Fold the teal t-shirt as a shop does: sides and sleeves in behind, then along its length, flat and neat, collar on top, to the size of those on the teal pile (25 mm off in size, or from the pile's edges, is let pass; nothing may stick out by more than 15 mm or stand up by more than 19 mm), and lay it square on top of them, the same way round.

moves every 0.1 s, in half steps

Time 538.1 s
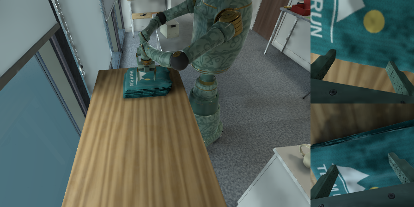C543 R472675547495600500599505512096e505612611 L478676496494600499599506511096e526611442

R462502479501500503496 L457502515501498503496
R463502480 L460502514
R466502479 L465502513
R475502484 L475502509
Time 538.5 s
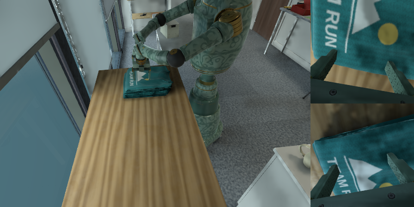C543 R463676542494600500599506512092e504612603 L468676500494600499599506512093e523611450

R484500491 L483502506
R493502496 L491502504
R497506498 L499506502
R501512498 L502512501500500500500
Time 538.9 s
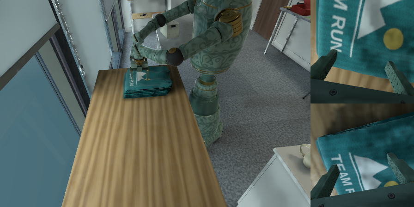C543 R460677540494600500599506512092e503612600 L466677501493600499599507512093e522611452

R501514498 L501516498
R500518500 L500516500501500498500
R501520503501502498500 L500518500499500497500
R502520501499500497500 L500520500
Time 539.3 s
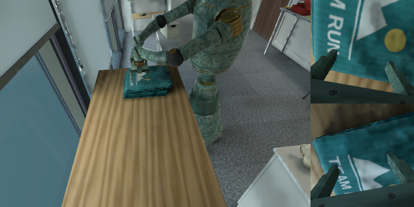C543 R460681540494600500599506511092e504614599 L466681501495600499599505512093e522613454

R500518500499500497500 L500520500
R500518500 L500518500501500498500
R500518500 L500518500
R500518500501500498500 L500518500
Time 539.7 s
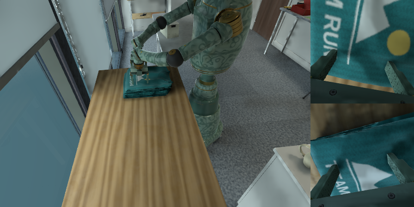C543 R460685540495600500599505511092e505616597 L465685501496600499599504512093e523615456

R500516500 L500516500500500500500
R500512500500500500497 L502512501501500498497
R500508500500500500500 L502508501
L500504500
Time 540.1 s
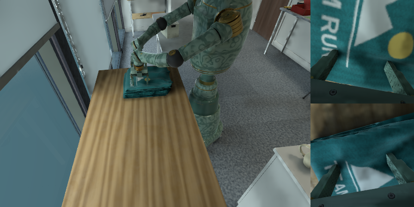C543 R460688540496600500599503511089e505617596 L465688501497600500599503512090e523616457

hold
hold
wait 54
R502504501499500497500 L503502499499500497500
R502506501500500496500 L503506499
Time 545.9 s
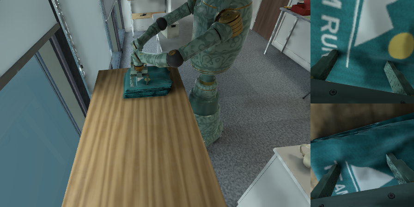C543 R460688540497600500599503511089e505617595 L465688501497600500599503512090e523616458

R501506498500500496500 L500508500500500496500
R501506498500500496500 L500506500
L500504500501500498500
hold
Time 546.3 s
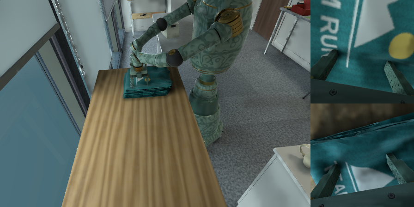C543 R460690540500600500599500511089e506618593 L465689501500600500599500512090e523617459

hold
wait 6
R500502500
R500504500 L501506498
R500504500
